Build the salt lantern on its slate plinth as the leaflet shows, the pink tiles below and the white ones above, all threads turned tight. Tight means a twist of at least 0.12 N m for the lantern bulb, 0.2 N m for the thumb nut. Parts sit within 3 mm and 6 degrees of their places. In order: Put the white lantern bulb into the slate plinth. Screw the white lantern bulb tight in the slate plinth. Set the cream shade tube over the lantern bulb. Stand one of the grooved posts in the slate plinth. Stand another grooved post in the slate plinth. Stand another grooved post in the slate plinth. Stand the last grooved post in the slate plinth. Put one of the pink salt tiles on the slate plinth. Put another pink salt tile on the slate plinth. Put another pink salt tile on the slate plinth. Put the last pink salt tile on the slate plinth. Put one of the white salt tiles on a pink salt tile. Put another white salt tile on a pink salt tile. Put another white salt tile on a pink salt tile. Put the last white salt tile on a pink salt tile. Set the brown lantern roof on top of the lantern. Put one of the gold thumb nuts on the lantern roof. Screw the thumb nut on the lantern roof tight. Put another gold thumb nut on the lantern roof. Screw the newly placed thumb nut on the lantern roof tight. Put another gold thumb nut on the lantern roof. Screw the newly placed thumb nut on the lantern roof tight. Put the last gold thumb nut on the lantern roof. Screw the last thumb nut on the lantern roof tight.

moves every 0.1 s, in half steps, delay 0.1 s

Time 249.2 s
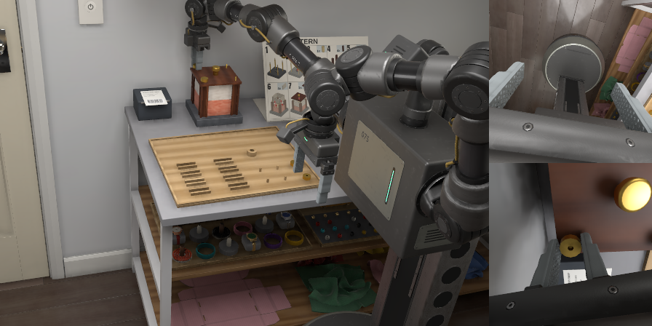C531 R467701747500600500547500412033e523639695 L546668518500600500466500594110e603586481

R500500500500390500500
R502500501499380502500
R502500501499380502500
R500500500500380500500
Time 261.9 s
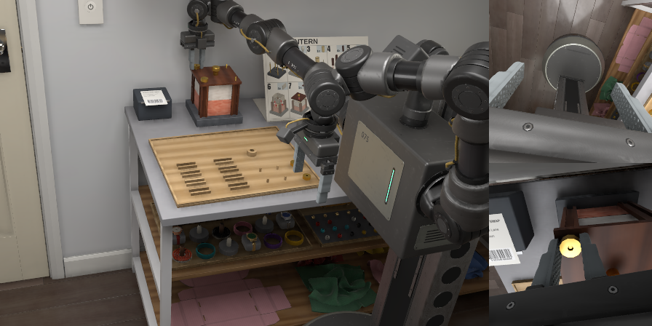C531 R467701747500600500594500534024e524651702 L546668518500600500466500594110e603586481

R498498499500622500500
R498498499500622500500
R498498499500620500500
R498498499500620500500
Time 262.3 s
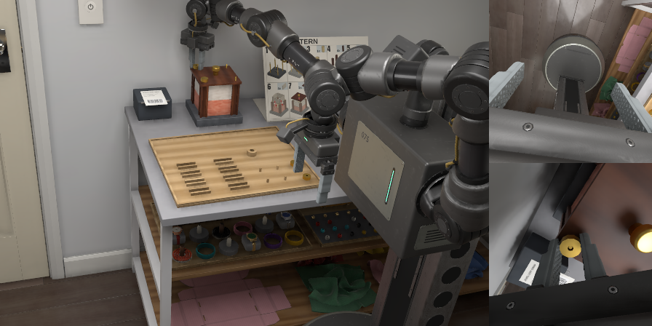C531 R467701747500600500585500448024e524644698 L546668518500600500466500594110e603586481

R498498499500604500510
R498498499500520500500
R498498499500432500500
R500500500500388500500
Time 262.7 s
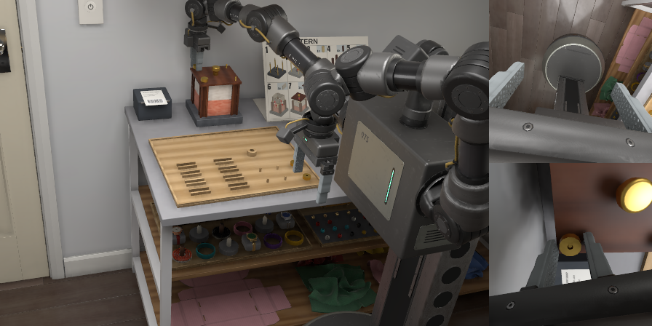C531 R467701747500600500558500419034e523639695 L546668518500600500466500594110e603586481

R502500501500380500500
R500500500500380500500
R501500498500382500500
R501500498500380500500
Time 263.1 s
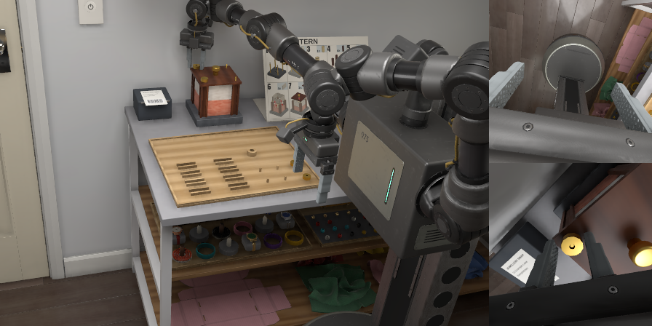C531 R467701747500600501600500494034e524646700 L546668518500600500466500594110e603586481

R501500498498380499500
R501500498498380499500
R500500500500398500479
R500500500500480500500
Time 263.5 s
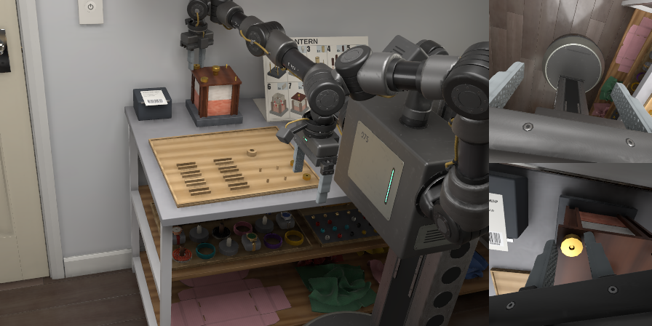C531 R467701747500600500568500573034e524653702 L546668518500600500466500594110e603586481

R501500498500570500500
R500500497500612500500
R500500497500620500500
R500500497500622500500e503462487
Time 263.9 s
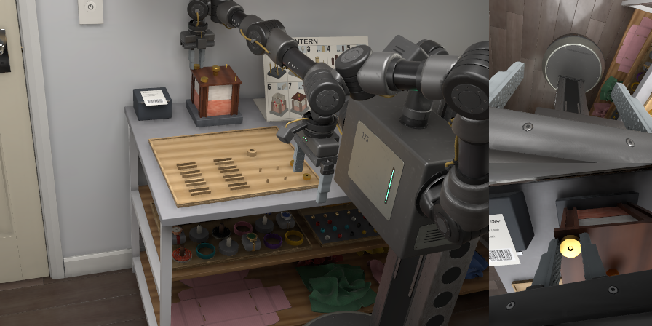C531 R467701747500600501594500535024e524652702 L546668519500600500466500594110e603586481

R500500497499622502500
R500500497499624502500
R500500497499624502500
R497500498499622502500
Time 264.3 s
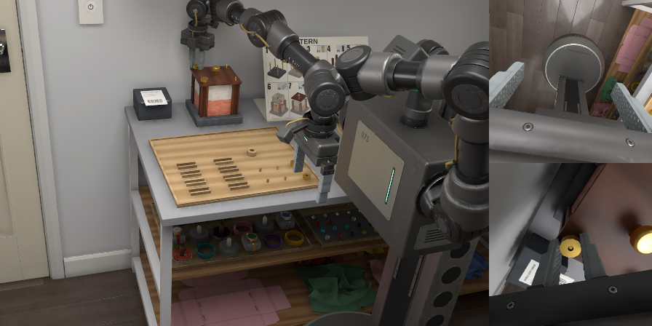C531 R468701747500600501585500448024e524644699 L546668518500600500466500594110e603586481

R497500498500604500510
R497500498500524500500
R497500498499434502500
R498500499499390502500
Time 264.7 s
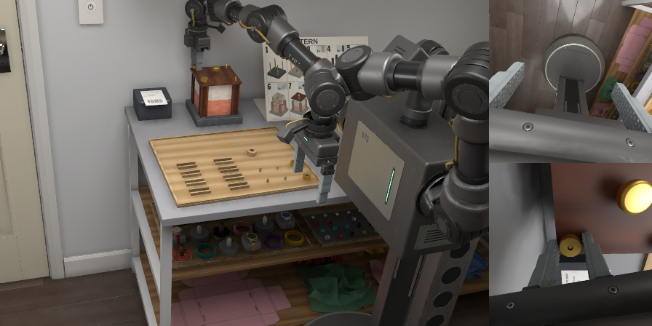C531 R467701747500600501558500419034e523639696 L546668518500600500466500594110e603586481

R502500501500380500500
R502500501500380500500
R501500498498380499500
R501500498498380499500
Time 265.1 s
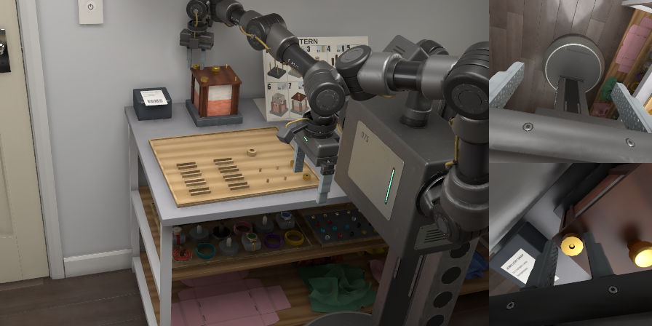C531 R467701747500600500600500494034e524647700 L546668518500600500466500594110e603586481

R501500498500382500500
R500500500500380500500
R500500500500388500479
R500500500500428500500
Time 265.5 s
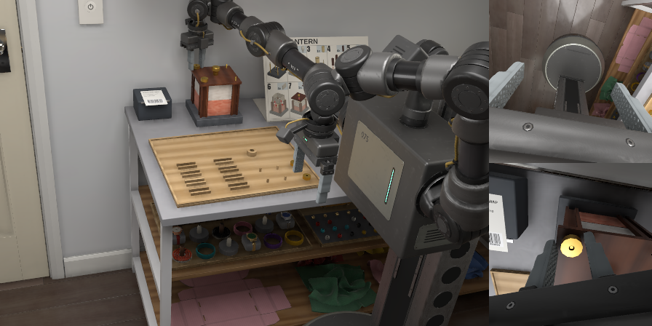C531 R467701747500600500568500573034e524654702 L546668518500600500466500594110e603586481

R501500498500472500500
hold
hold
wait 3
R501498498498550499500
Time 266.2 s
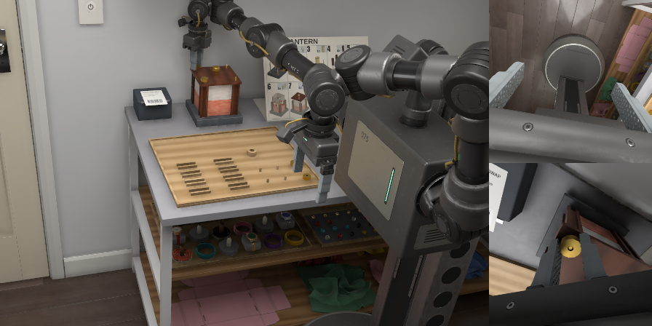C531 R467701747500600500550500587024e524655703 L546668519500600500466500594110e603586481

R500498497498600499500
R500498497500618500500
R500500497500620500500
R500500497500622500500
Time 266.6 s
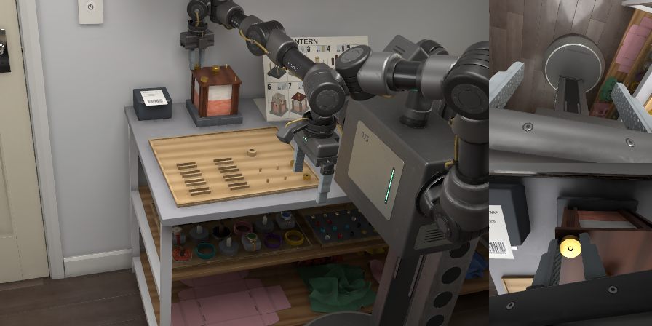C531 R467701747500600500589500546024e524652702 L546668519500600500466500594110e603586481

R500500497500624500500
R498500496500622500500
R497498498500622500500
R497498498500620500500
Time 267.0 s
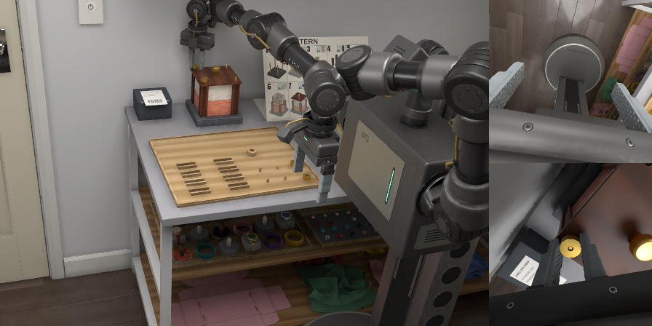C531 R468701747500600500591500459024e524645699 L546668518500600500466500594110e603586481

R497498498500606500510
R497498498500522500500
R497498498500434500500
R502502501500390500500
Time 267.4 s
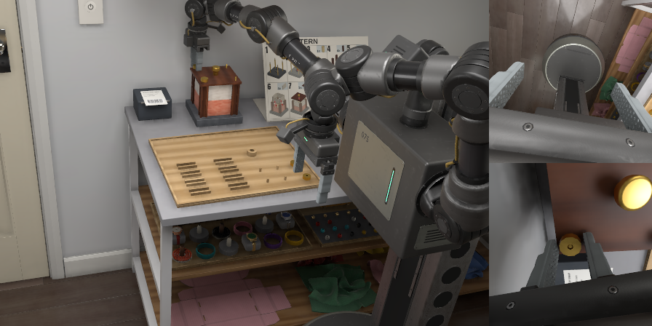C531 R467701747500600500553500415034e523640696 L546668518500600500466500594110e603586481

R502502501499380502500
R502500501499378502500
R501500498500382500500
R501500498500382500500
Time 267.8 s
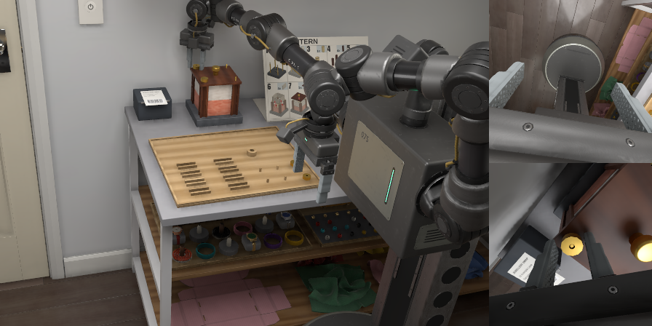C531 R467701747500600500599500484034e524648700 L546668518500600500466500594110e603586481

R501500498500380500500
R500500500500380500500
R500500500498398499479
R501500498498480499500
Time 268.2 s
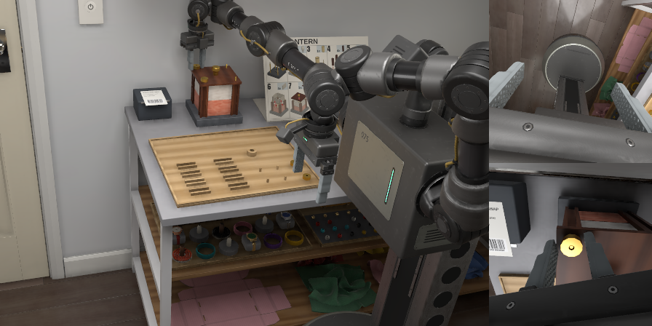C531 R467701747500600500574500567034e524654702 L546668518500600500466500594110e603586481

R501500498500568500500
R500498497500612500500
R500500497500622500500
R500500497500624500500
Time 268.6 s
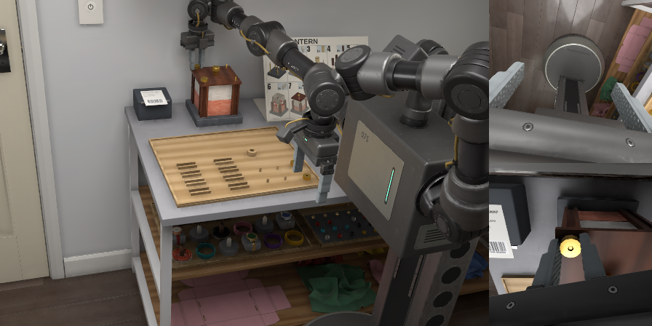C531 R467701747500600500589500546024e524652702 L546668519500600500466500594110e603586481

R500500497500622500500
R500500497500622500500
R498500499500624500500
R498500499500624500500
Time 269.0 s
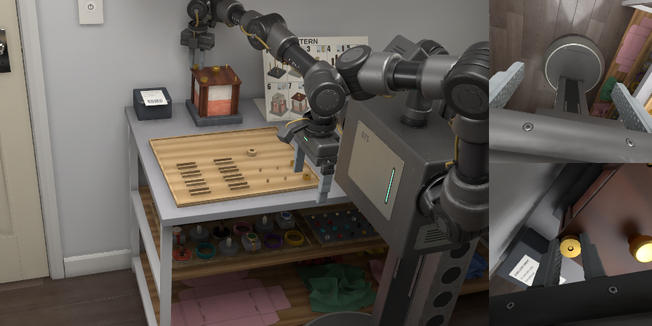C531 R468701747500600500592500460024e524646699 L546668518500600500466500594110e603586481

R498500499500606500510
R497498498500524500500
R497498498500436500500
R498500499500390500500
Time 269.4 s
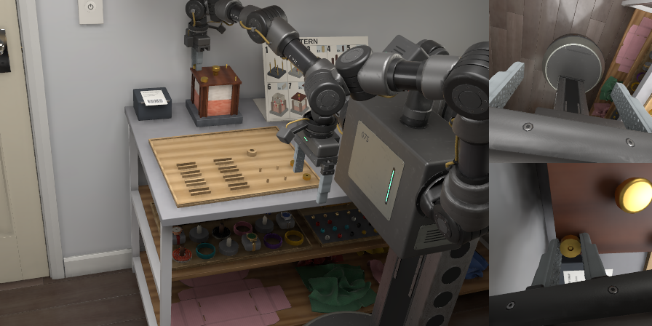C531 R467701747500600500553500415031e523640696 L546668518500600500466500594110e603586481

R502500501498382499500
R502500501498380499500
R503502500500380500500
R501502498499380502500
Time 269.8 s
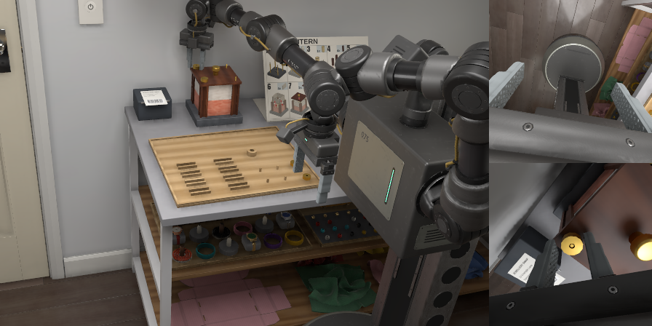C531 R467701747500600500599500483034e524649701 L546668518500600500466500594110e603586481

R501498498498380499500
R501498498500380500500
R500500500500396500484e500500500
R500500500500478500500
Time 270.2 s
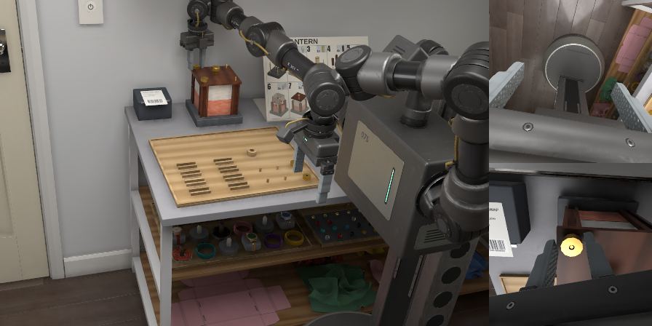C531 R467701747500600500575500566034e524654702 L546668518500600500466500594110e603586481

R501498498500568500500
R500498497500612500500e499468489
R500498497500620500500
R500498497500622500492
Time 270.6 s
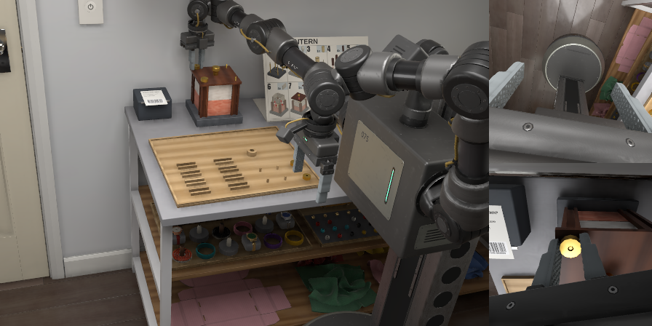C531 R467702747500600500589500545024e524650701 L546668519500600500466500594110e603586481

R500498497500624500500
R500498497500622500500
R498498499500620500500
R498498499499624502500
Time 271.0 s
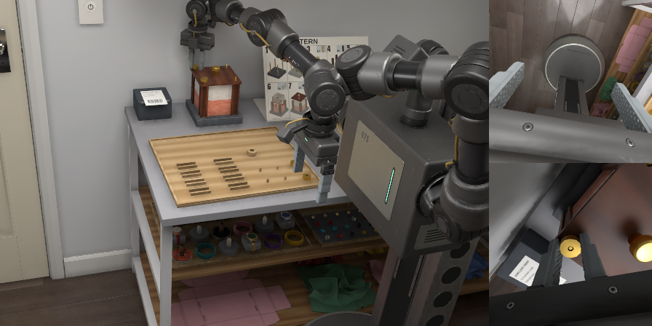C531 R468702747500600500592500460024e523642697 L546668518500600500466500594110e603586481

R497498498499608502510
R497498498500524500500
R498498499500436500500
R500500500500392500500
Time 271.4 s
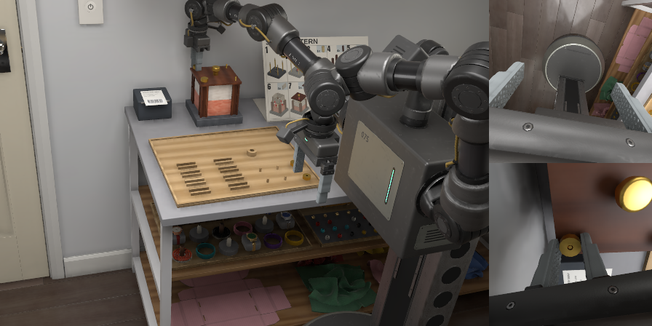C531 R467701747500600500554500416033e523638695 L546668518500600500466500594110e603586481

R502500501500382500500e505526516
R502500501500380500500
R501500498500380500500
R501500498500380500500
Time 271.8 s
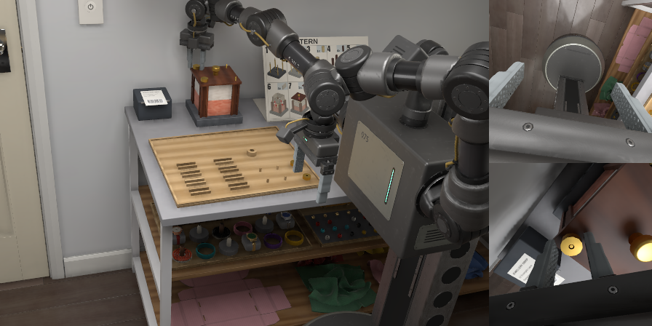C531 R467701747500600501599500484034e523643698 L546668518500600500466500594110e603586481

R500500500498396499484
R500500500497468500500
R500500500499548502500
R500498497500588500500
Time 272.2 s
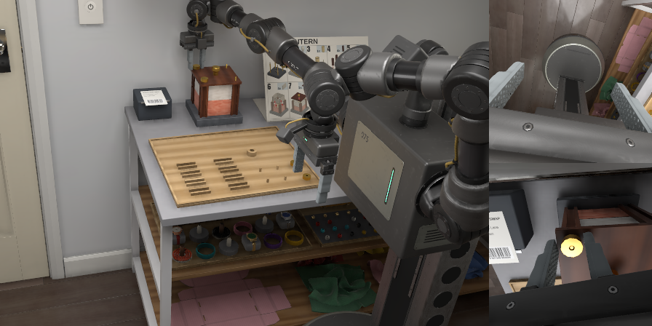C531 R467702747500600500589500545026e524650701 L546668518500600500466500594110e603586481

R500498497500588500500
R498498499500556500500
R500498500500522500500
R499498502500506500490
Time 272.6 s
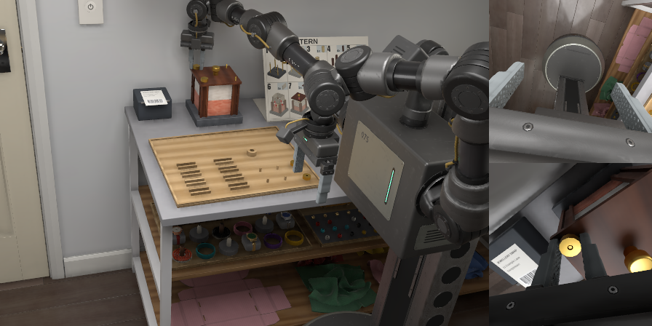C531 R467702747500600500600500492025e524645699 L546668518500600500466500594110e603586481

hold
hold
hold
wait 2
R498498499502522501500
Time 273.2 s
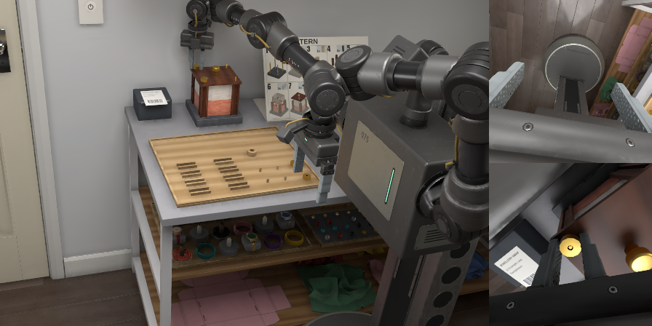C531 R467702747500600499599500490024e524645699 L546668518500600500466500594110e603586481

R498498499502540501500
R498498499500532500500
hold
hold
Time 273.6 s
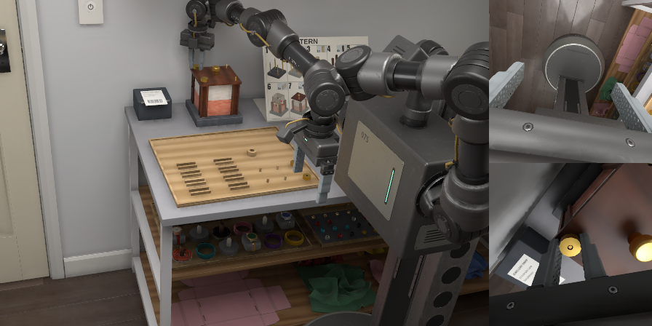C531 R467702747500600500596500471024e524643698 L546668518500600500466500594110e603586481

R500498500500522500500
R500498500502542501500
R500498500502532501500
R498498499500514500500
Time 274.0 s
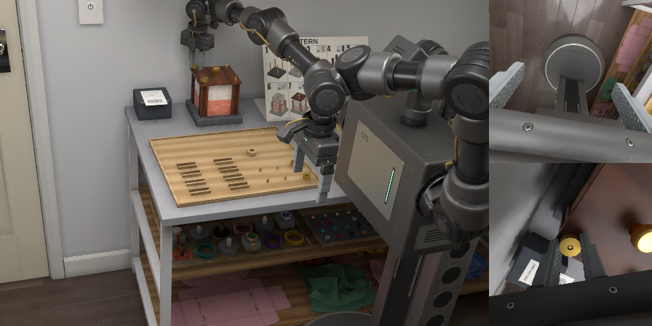C531 R467702747500600500589500455024e524641697 L546668518500600500466500594110e603586481

hold
hold
R500498500500502500510
hold
hold
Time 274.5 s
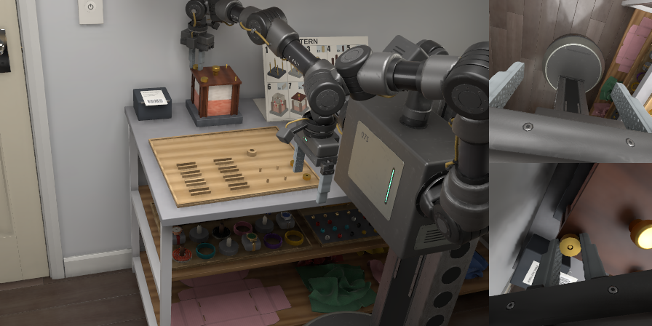C531 R467702747500600500588500453024e524641697 L546668518500600500466500594110e603586481

hold
R500500500
hold
hold
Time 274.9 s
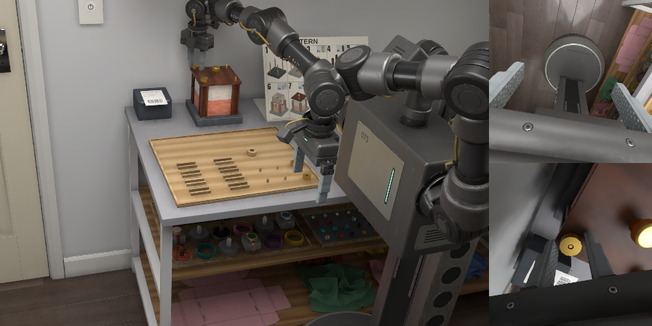C531 R467701747500600500588500452034e524641697 L546668518500600500466500594110e603586481

hold
R500484500
R501470498
R499464494500502500500
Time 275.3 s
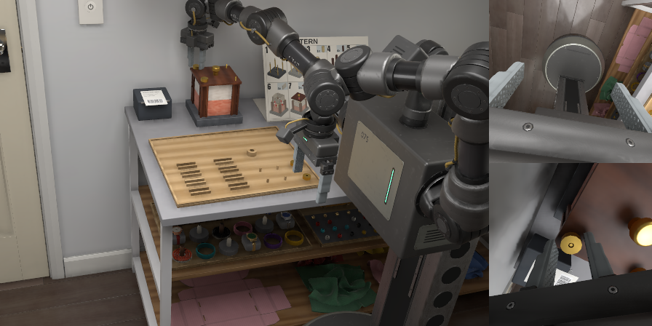C531 R467699747500600500588500452034e524641697 L546668518500600500466500594110e603586481

R497464490500506500500
R494466485500510500500
R490470477500514500500
R485480463500522500500
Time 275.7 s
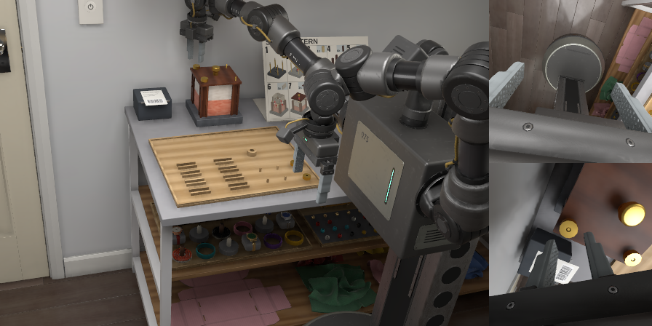C531 R466692745500600500585500447034e524638696 L546668518500600500466500594110e603586481

R482492448500530500500
R478502437500538500500
R474504432500542500510
R473506431500542500500
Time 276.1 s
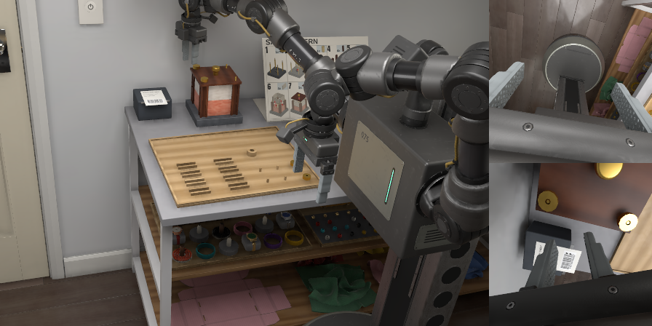C531 R462691733500600500570500428034e522629688 L546668518500600500466500594110e603586481

R472508428500544500500
R472510425500546500500
R472510422500546500500
R473510424500546500500
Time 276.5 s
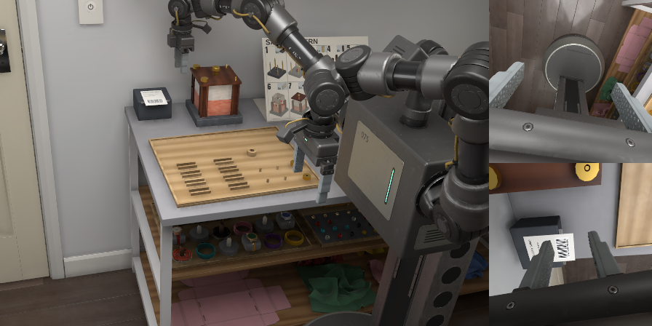C531 R455693718500600500543500409044e518622677 L546668518500600500466500594110e603586481

R474510426500546500500
R477508432500542500500
R479508436500540500500
R483510434500542500500e499490482
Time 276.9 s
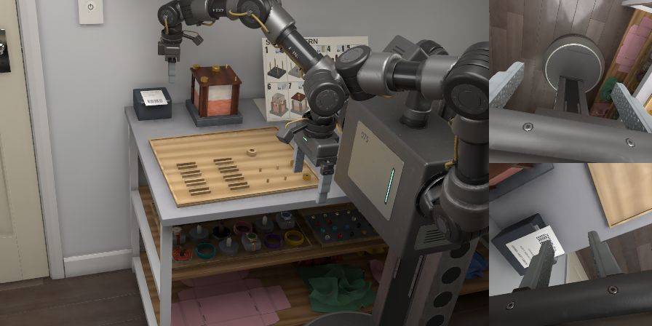C531 R450695703500600500511500401044e516619668 L546668518500600500466500594110e603586481

R486510426500544500500e501492488
R492510418500548500500e499494489
R492508418500550500500e495498486
R497510422500552500500e496500489
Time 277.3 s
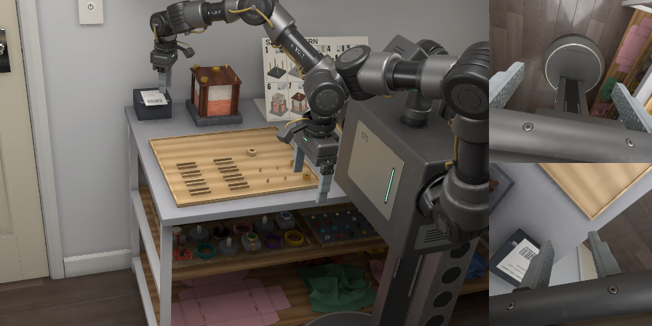C531 R447698687500600500477500403044e515617664 L546668518500600500466500594110e603586481

R504512422500552500500e498498493
R508512421500552500500e498500499
R513510421500550500500e498506506
R517512422498550499500e496512512
